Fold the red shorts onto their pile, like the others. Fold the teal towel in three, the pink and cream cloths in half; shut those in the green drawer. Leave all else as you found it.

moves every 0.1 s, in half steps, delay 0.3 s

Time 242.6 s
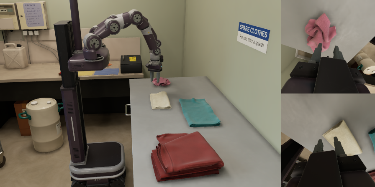C523 R526657692501600499591499460039e490541677 L533655747500600500403500476041e488544745

R508508554502472496500 L507510541501534498500
R508510553501472498500 L506512538501534498500
R508510553501472498500 L506514538502534496500
R507510552501472498500 L507516537499534497500
R507512552501472498500 L507518537499534497500
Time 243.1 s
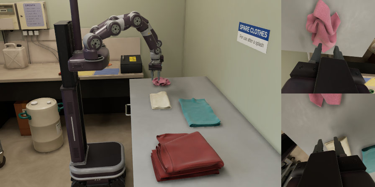C523 R528660708502600500599498488039e489548685 L535659759502600499401502512041e489549752

R507516550501472498500 L508518535501534498500
R509516551502472496500 L509518533501534498500
R510516549502472496500 L509520533499534497500
R509516546501474498500 L507522532500532496500
R506514538501478498500 L506518525502526496500
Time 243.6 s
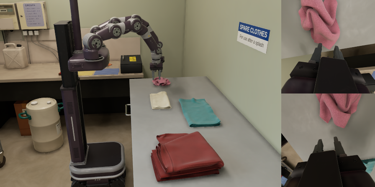C523 R530664721504600500599496512039e487557692 L538664768502600498408503540041e490556759

R503510526501484498500 L504512515501520498500
R501504512 L499506506
hold
hold
hold
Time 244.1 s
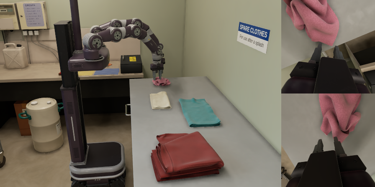C523 R532668731505600501596495529039e486566696 L539669775503600497419504559041e490562763

hold
hold
L500498496
R499498493 L501496494
hold
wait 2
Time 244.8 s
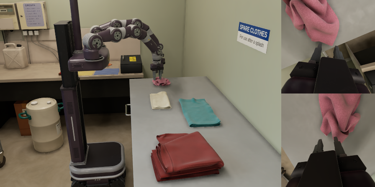C523 R532668730505600501596495529039e487566696 L540669774503600497419504558041e490562763

R492502503 L494502499500504500500
R487508505 L490506498500510500500
R483516508 L486512498500514500500
R482520509 L486518498500516500500
R486524507 L489522499500516500500
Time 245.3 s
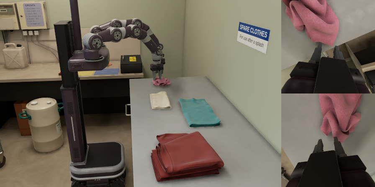C523 R531669731505600501596495529039e486566697 L539670774503600497422504562041e490562763

R491526505 L494524499500514500500
R497528501 L496526498
R502530501 L497528496501502498500
R506530501 L499526497
R508526502 L496524498
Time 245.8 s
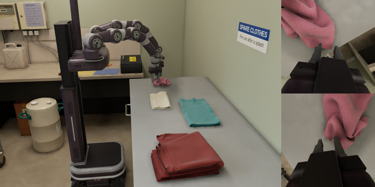C523 R529677733505600501596495529039e485572699 L537677774502600497429504570041e490567763

R504520500 L498520499
R501516498 L496516498
R499510497501498498503 L499506497
R497508496500498500503
R497508496499500502503
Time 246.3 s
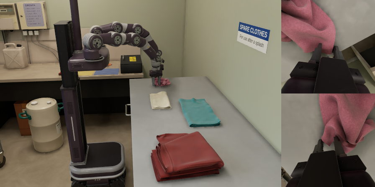C523 R530682734505600501596495529038e485581698 L537682774503600497429505571041e491572764

R497508496499500502503
R497508496499500502503
hold
hold
hold
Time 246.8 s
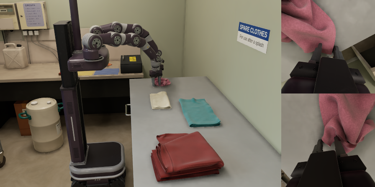C523 R531682734506600502595493529041e485581698 L537682774504600497429505570041e491573764

R498508495498500504492 L499504497501500503492
R500508496 L503504495
R498508495499500502492 L503506493
R500508496 L502506492500500500492
R498508495498500504492 L502506492
R500508496 L499506493501500503492
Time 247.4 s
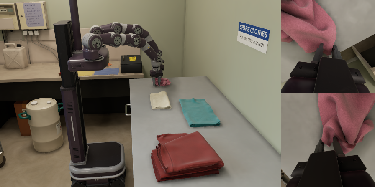C523 R531682734506600503595493529025e485582698 L538682773503600497429505571025e491574763

R496508494498500504493 L499506493
L498506495501500503493
R494510493497500501496
L495506497500500500497
R494510493499500502497
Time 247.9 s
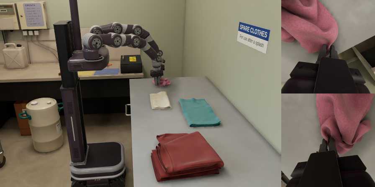C523 R532682734506600503595494529011e486583698 L539682773503600497429504570009e491574762

L495506497499500502497
hold
R492510494496500503500
hold
hold
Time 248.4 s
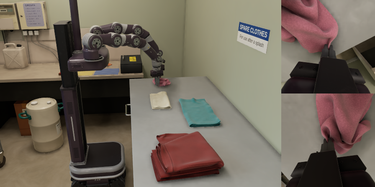C523 R532682734506600503595493529003e486583698 L539682773504600496429505570005e491574763

R491494491498502504500 L495490497502496501500
R490476489498504504500 L492472498504492502500
R489452486501506503500 L491450500504486502500
R486432482501508503500 L489432499504482500500
R484424482501508503500 L485424499504478500500
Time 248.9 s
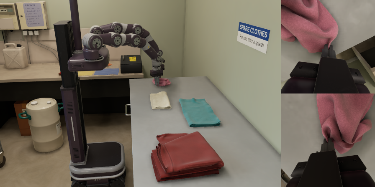C523 R532680734505600502596495528003e486580698 L538680773503600497427504568005e491571762

R483426481500508504500 L481426498504476502500
R482428478498508504500 L478428496501476503500
R479430475498508504500 L473432492498474504500
R475430473499508502500 L466432488498472504500
R472432469499508502500 L462432487499472502500
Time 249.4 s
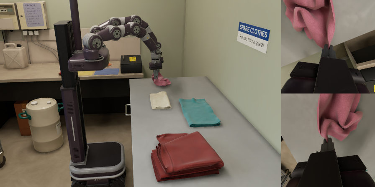C523 R528660729503600502598497520003e485558696 L534660773504600501414503551005e488552761

R469434468498508504500e491464491 L458432485499472502500e477432492
R469434468498508504500e483434481 L458434482498472504500e488462497
R471434469499508502500e493454492 L458436482498474504500e468442487
R471436469499506502500e477436478 L458436482499476502500e479464492
R470436470499506502500e488466488 L458438482501478503500e462444487
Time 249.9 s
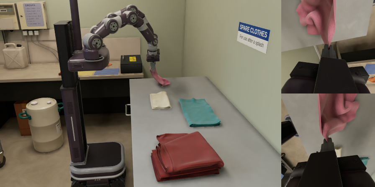C523 R521642721502600502599498513003e480538690 L524642769502600500404502528005e480533758

R467436471e472444476 L458436480501478503500e478468490
R467438471497504501500 L456438477499480502500e455452483
R469438472497506501500 L456436477499482502500e452450484
R469440472499506502500 L455440479499480502500e452454484
R469444472499504502500 L457444478499480502500e452460484
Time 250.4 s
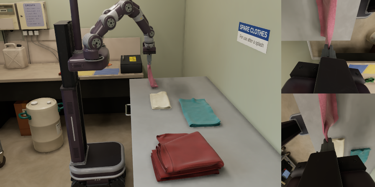C523 R513626714501600501600499509003e473522684 L513626764501600500400501509005e469518754

R473456478499504502500 L463454480499484502500e460468486
R479466484 L472466485499490502500e471478491
R489482490 L486482491499494502500e487490494
Le496500498
L498498499
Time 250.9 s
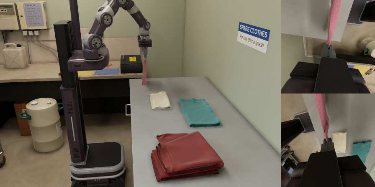C523 R507614709500600501600500506003e464512678 L504615760501600500400501495005e457508751

hold
R496496498500502500500
hold
L496498498
hold
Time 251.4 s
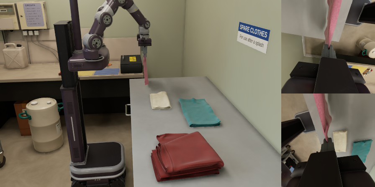C523 R507614709500600500600500505003e464512677 L504614760500600500400500495005e456507750

R499500497
hold
hold
L496498498
hold
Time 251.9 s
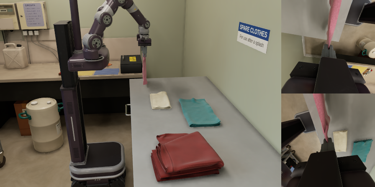C523 R507614709500600500600500505003e464512677 L504614760500600500400500495005e456507750

hold
hold
hold
hold
hold
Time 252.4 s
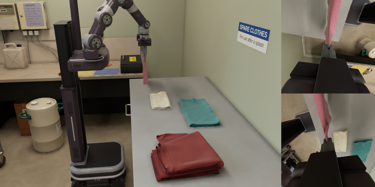C523 R507614709500600500600500505003e464512677 L504614760500600500400500495005e456507750

hold
hold
hold
hold
hold
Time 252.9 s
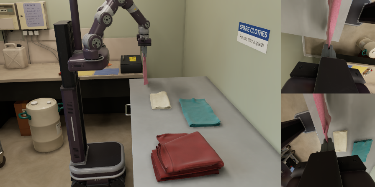C523 R507614709500600500600500505003e464512677 L504614760500600500400500495005e456507750

hold
hold
hold
hold
hold
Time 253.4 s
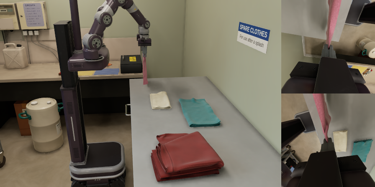C523 R507614709500600500600500505003e464512677 L504614760500600500400500495005e456507750

hold
hold
hold
hold
hold
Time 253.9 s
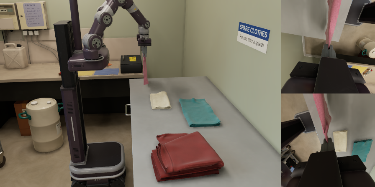C523 R507614709500600500600500505003e464512677 L504614760500600500400500495005e456507750

hold
hold
hold
R499514497 L498514499
R500530496 L500530500
